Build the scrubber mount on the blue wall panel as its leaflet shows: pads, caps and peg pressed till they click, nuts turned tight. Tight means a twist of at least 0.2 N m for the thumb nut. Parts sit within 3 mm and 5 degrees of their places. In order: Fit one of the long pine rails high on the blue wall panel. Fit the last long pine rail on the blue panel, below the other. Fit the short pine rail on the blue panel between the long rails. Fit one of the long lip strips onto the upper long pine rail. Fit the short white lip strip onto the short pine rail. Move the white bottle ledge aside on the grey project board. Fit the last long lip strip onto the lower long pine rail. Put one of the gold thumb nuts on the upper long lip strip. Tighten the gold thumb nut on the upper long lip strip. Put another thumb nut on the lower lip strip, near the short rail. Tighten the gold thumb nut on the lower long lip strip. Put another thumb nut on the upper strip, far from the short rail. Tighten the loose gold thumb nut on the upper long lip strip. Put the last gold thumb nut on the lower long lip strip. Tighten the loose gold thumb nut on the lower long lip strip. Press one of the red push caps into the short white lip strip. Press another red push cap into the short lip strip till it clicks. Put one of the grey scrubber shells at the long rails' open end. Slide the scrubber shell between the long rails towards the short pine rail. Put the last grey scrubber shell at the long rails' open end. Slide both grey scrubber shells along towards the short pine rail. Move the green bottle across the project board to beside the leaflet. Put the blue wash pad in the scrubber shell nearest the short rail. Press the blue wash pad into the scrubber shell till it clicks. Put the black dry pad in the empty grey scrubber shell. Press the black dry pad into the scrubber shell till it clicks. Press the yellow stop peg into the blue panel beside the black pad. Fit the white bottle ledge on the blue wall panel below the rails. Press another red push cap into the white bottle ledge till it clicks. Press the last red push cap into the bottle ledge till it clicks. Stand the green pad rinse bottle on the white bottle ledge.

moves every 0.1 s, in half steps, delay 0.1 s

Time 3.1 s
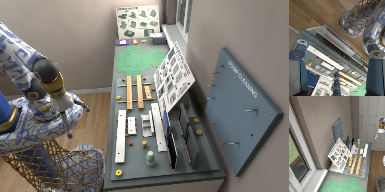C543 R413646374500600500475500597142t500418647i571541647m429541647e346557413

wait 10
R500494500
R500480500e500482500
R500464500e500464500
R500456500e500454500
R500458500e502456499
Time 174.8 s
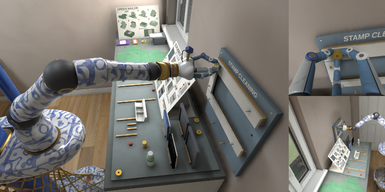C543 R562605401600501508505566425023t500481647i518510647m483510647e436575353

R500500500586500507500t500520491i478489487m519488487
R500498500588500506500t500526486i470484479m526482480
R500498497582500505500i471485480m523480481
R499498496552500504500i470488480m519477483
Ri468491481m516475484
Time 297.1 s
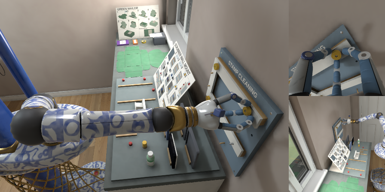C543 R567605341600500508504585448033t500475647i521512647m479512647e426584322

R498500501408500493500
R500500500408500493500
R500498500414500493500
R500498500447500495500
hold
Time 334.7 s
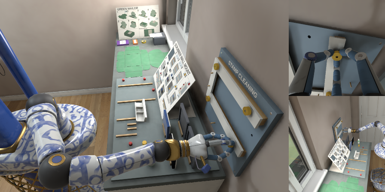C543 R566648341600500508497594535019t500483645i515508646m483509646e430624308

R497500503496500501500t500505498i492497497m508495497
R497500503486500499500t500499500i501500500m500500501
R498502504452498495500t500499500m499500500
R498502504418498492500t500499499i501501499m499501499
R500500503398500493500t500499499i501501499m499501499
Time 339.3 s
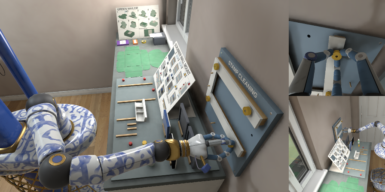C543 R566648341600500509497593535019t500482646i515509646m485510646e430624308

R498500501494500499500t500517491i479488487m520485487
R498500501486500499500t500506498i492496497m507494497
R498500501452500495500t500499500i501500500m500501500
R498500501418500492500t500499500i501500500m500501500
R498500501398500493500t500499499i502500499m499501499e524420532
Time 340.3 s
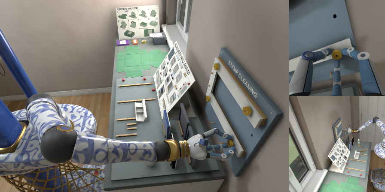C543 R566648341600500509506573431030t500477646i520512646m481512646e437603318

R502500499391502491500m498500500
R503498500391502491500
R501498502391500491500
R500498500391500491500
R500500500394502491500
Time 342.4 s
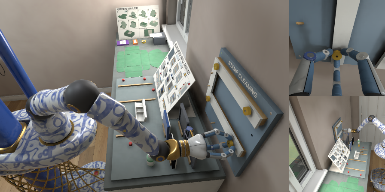C543 R566648341600501508504410456024t500480646i517510647m482510647e449587344

R500500500606500509500t500511495i484493491m516490491
R500500497607500510500t500518490i473488483m526483483
R499500498609500509500t500520489i471487480m528482480
R499502498607500507500
R499502498607498507500i471489481
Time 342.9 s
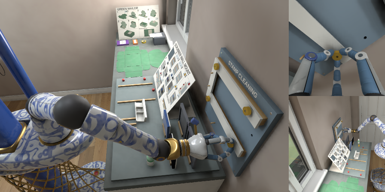C543 R566648341600501508508484402019t500484645i516507646m484510646e444592332

R499502498609498509500
R497502500609498509500i471490481
R497504500609500509500
R498504501609500509500e477554457
R498504501609498509500i470491481m526482481
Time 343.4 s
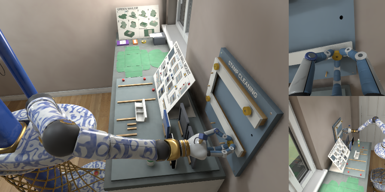C543 R566648341600500508504581441019t500484645i516506646m484510646e436605317

R498504501609498509500
R498504501609500509500
R497502503600500508500
R497502503563498505500
R498502504524498501500
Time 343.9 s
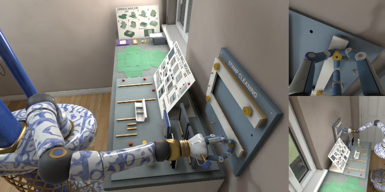C543 R566648341600500508497595530019t500484645i515507646m483509646e431623308

hold
Ri471491481
Rt500514492i477493487m522487487
R498500504496500501500t500505498i492497497m508495497
R498500504487500500500t500499500i501500500m500501500
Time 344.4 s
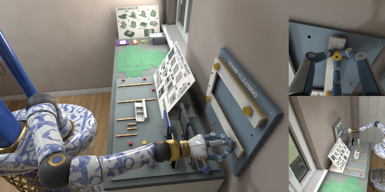C543 R566648341600500508497593535019t500484645i515508646m483509646e431624308

R498502504452500495500t500499500m499501500
R499502506417500493500t500498499i501500499m499501499
R500502503397500492500t500498499i501501499m499501499
R500500503391500491500t500498500i503502500m497502500
R500500500390500492500t500498500
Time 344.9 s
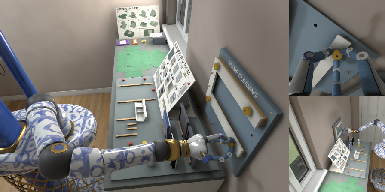C543 R566648341600500509502597475026t500479645i518510646m481510646e435610314

R500500500391500491500t500499500i502501500m498501500
R500498500391500491500
R500498500391502491500t500499500i501501500
R500500500391502491500t500498501i501501500m500501500
R501500502391502491500
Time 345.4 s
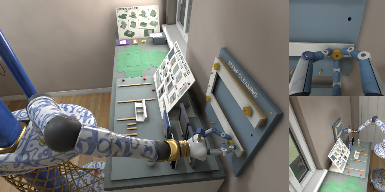C543 R566648341600500509508530405030t500478645i520511646m479511646e441596326

R502498499394500491500t500498501i501501501
R500498500393500493500
R500500500391502491500
R501500502391502491500
R501500502391502491500
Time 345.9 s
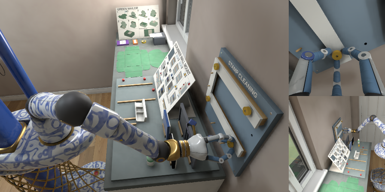C543 R566648341600500509508444418033t500475646i521512647m479512646e446590336

R500500500400500492500
R500498500438500494500
R500500500477502498500
hold
hold
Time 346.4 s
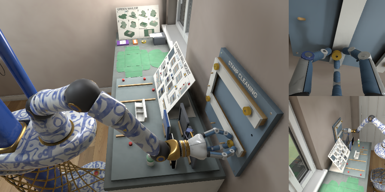C543 R566648341600500508503404472033t500475646i521512647m479512646e450587345

R500500500504500502500t500503500i497498499m501499500
R500500500506500501500t500505500i495497499m503498500
R499500498507500499500i495497500
R499500498514500501500t500505500i496498500m503498500
R500500500542500504500t500505500i500501500m503498500
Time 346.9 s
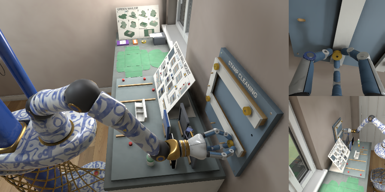C543 R566648341600500508503406467026t500480646i518510647m481511646e449587344

R500500500576500507500t500505500m504498500
R500500500597500508500t500504498i493496497m505497498
R500498500604500507500t500511494i480488490m516491491
R500496500607498507500t500520488i471483481m524486483
R499498498609498509500t500522487i471483480m526486482
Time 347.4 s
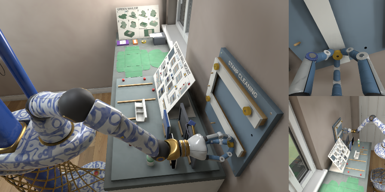C543 R566648341600501507507447416021t500483646i517510646m484509646e446590337

R499500498609500509500
R497500500607500510500m525488484
R496500498609498509500
R497500497609500509500
R497500497609500509500
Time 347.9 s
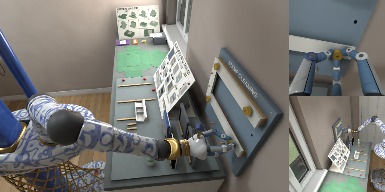C543 R566648342600501508507543410019t500484646i516509646m485508645e440598323

R497502497609500509500e475558454
R497502497607500507500
R497502500609500509500
R499504498610498508500i472483480m525489484
R497504500602498507500e480578472
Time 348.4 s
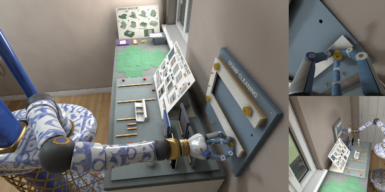C543 R567648342600501508500600497019t500484646i516509646m485508645e432618310

R496504498565500506500
R497504500
R497504500503500500500
Ri472482480m525490484
Rt500516491i478486486m520492489
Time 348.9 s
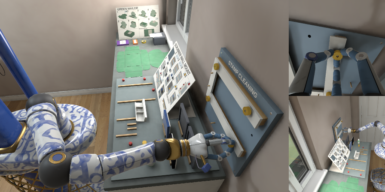C543 R567648341600500508497594535019t500484646i516509646m485508645e431623309

R497504500496498501500t500506497i492495496m507497497
R497504500487498500500t500499500i500501500m499500500
R497504500452500495500t500499500i501501500m499501500
R498504501417500493500t500499500i502501500m499501500
R498502501397500492500t500499499m500502499
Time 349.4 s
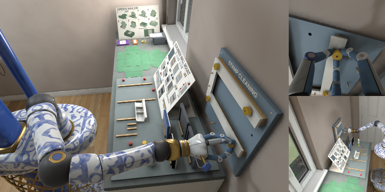C543 R566648341600500508499599513024t500481646i517511647m482508646e432617310

R501500502391500491500t500497499i504501500m498502499
R501500502391500491500i503501500e528424547
R500500500391502491500m499501500
R500498500391502491500t500498501i501501500m499501501
R502500499393502493500t500498501m499501501
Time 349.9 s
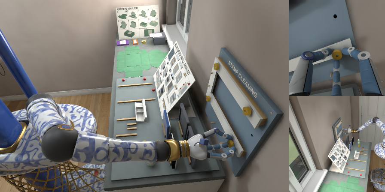C543 R566648341600500509507565424030t500478646i521512647m480510645e439600322

R502500499393500493500m499501501
R500500500393500493500t500499500m499501501
R500498500391502491500t500499500
R501498502391502491500
R501500502391500491500
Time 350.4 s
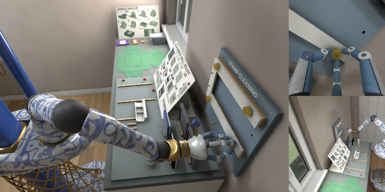C543 R566648341600500509509481402033t500476646i521512647m479512646e444592332

R500500500391500491500
R500500500391502491500
R500500500400502492500
R500498500437502495500
Rm500501500
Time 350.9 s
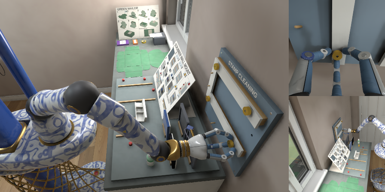C543 R566648341600501508503405468033t500475646i521512647m479512647e450587346

R500500500497500500500
hold
hold
R500500500504500502500t500502500i498499500m502498500
R500500500507500502500t500504500i496498500m504497500
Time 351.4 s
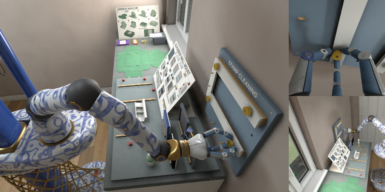C543 R566648341600501508503404472033t500475646i521512647m479513647e450587346

R499500498508500501500t500504500i496498500m504497500
R497500500513500500500t500504500i496498500m505497500
R498500501542500504500t500504500i496498500m505497500
R501500502576500507500t500504500i495497500m502499500
R500500500597500508500t500501500i498499500m503498499
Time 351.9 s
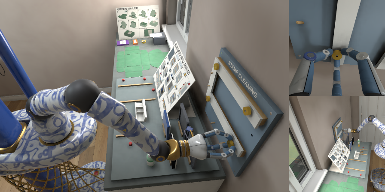C543 R566648341600501508505414449023t500481647i517510647m483510648e448588342

R500500500604500507500t500508496i487494493m513491492
R502500499607500507500t500516491i476489485m524485484
R500500500609498509500t500522488i470486479m529481478
R499500498609498509500m528482479
R499502498609498509500t500520489i471488480
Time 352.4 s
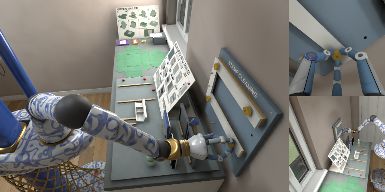C543 R566648341600500508508484402019t500483645i516507646m485510646e444592332

R499502498609500509500i471489481
R497502500609500509500m527481480
R497502500609498509500
R497502500609498509500i470490481
R497504500609498509500
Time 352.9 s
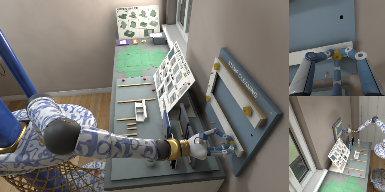C543 R567648341600500508505581441019t500483645i516506646m485510646e436606317

R498504501609500509500
R498504501609500509500
R498502501601498510500
R498502501563498505500i470491481
R497502503524500501500
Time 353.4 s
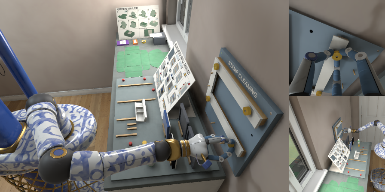C543 R567648341600501508497595531019t500483645i515507646m484509646e431623309

hold
hold
R497502503496498501500t500515492i478491487m522486486
R497502503486500499500t500505498i492497497m508495497
R498502504452500495500t500499500i501500500m500501500
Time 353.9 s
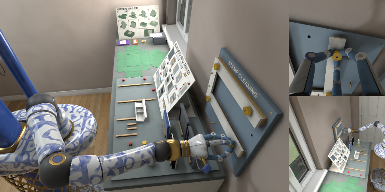C543 R567648341600500508497594535019t500483645i515508646m484509647e431624308

R498502504417500493500t500499500i501501500m500501500
R500502503398500493500t500499499i501501499m499502499
R500502503391500491500t500499499i501501499m499501499
R500500500389500491500t500497500i504502500m496503500
R500498500391500491500t500496500i505503500
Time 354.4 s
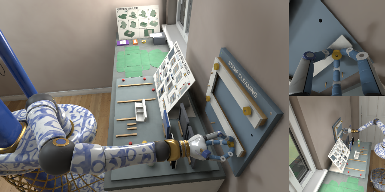C543 R566648341600500509504590456026t500479646i518510646m482510646e436607316

R500498500391500491500t500495500
R500500500391502491500t500498500i502502500e529442557
R502500499391502491500
R501498502391502491500
R500498500391502491500t500500501
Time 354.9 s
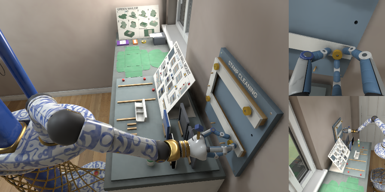C543 R566648341600500509509511401034t500475646i522513646m479512647e443594329

R500498500391502491500
R500500500393502493500
R500500500393500493500
R501500502391500491500
R501500502399502490500
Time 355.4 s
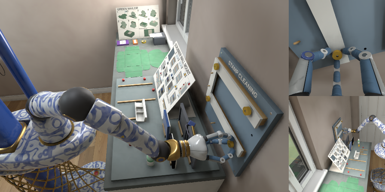C543 R566648341600501509507429430034t500475647i522513646m479512647e447588340

R500498500438502494500
R500498500476500499500
hold
hold
hold
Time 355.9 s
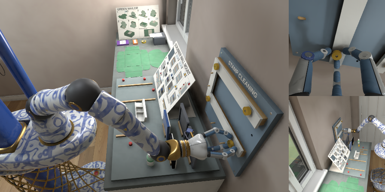C543 R566648341600501509503404473034t500475647i522513646m478512647e450587346

hold
R500500500506500501500t500506500i497498501m505497500
R498500501508500501500
R498500501508500501500t500506500i496498501m505497500
R500500500511500501500t500506500i495497500m505497500
R500500500542500504500t500506499i494497499m501499499
